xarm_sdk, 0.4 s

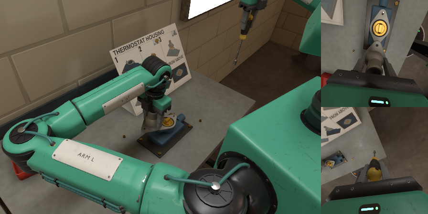R 539 -395 363, 0 0 -100, -1 -100 0, 33. L 460 105 145, 0 1 -100, -97 -24 0, 52. Base. Camera -11 444 738, 58 -46 -67, -57 -82 6
right.set_servo_cartesian([538.9, -395.4, 363.0, -180.0, 0.2, -0.8])
right.set_gripper_position(256)
left.set_servo_cartesian([460.5, 105.0, 145.0, -179.8, 0.2, -76.1])
left.set_gripper_position(398)
base.move(0.0, 0.0, 0.0)

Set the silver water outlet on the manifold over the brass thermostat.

right.set_servo_cartesian([538.9, -396.1, 363.0, -179.9, 0.2, -0.8])
right.set_gripper_position(180)
left.set_servo_cartesian([478.6, 24.2, 142.6, -179.8, -0.3, -75.6])
left.set_gripper_position(321)
